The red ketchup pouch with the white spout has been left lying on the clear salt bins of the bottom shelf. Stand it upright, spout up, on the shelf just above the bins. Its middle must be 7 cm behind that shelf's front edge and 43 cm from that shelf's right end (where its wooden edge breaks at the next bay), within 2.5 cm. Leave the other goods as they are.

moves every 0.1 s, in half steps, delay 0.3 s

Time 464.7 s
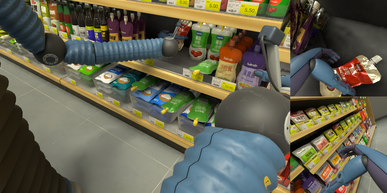C535 R575551336532526591594500467116t515473639i523611642m506611642r489611637e452567210 L541596526563519575577500436104t515518642i523399642m506399642r490399638e415571426

Lt500499499
hold
hold
hold
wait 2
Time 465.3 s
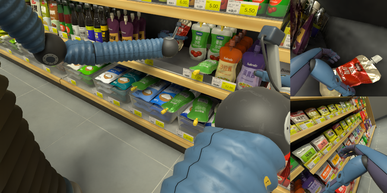C535 R575551336532526591594500467116t515473639i523611642m506611642r489611637e452567210 L541596526563519575577500436104t515518641i523399642m506399642r490399638e415571426

hold
Lt500501500
hold
hold
Lt500499500
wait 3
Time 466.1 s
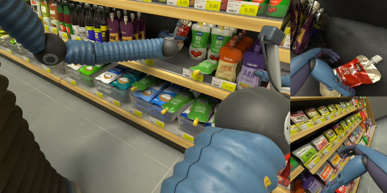C535 R575551336532526591594500467116t515473639i523611642m506611642r489611637e452567210 L541596526563519575577500436104t515518640i523399642m506399642r490399638e415571426

Lt500500501
hold
hold
Lt500499500
hold
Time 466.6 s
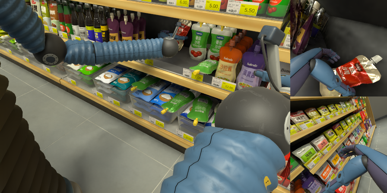C535 R575551336532526591594500467116t515473639i523611642m506611642r489611637e452567210 L541596526563519575577500436105t515519641i523399642m506399642r490399638e415571426

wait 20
Lt500499500
hold
hold
hold
hold
hold
hold
hold
hold
hold
Lt499499500
hold
hold
hold
Lt500499501
hold
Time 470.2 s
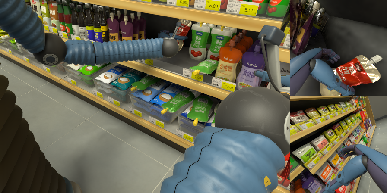C535 R575551336532526591594500467116t515473639i523611642m506611642r489611637e452567210 L541596526563519575577500436103t514517641i523399642m506399642r490399638e415571426

hold
Lt501499500
Lt501500500
hold
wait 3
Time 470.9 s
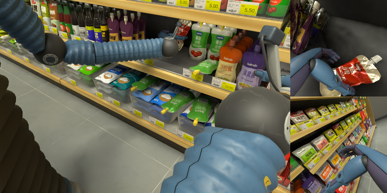C535 R575551336532526591594500467116t515473639i523611642m506611642r489611637e452567210 L541596526563519575577500436104t515518641i523399642m506399642r490399638e415571426

hold
hold
hold
Lt500500499
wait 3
Lt500500501
hold
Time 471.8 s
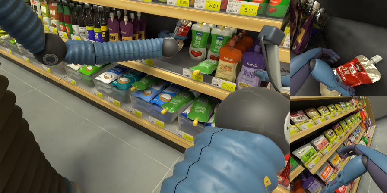C535 R575551336532526591594500467116t515473639i523611642m506611642r489611637e452567210 L541596526563519575577500436104t515518640i523399642m506399642r490399638e415571426

hold
hold
hold
hold
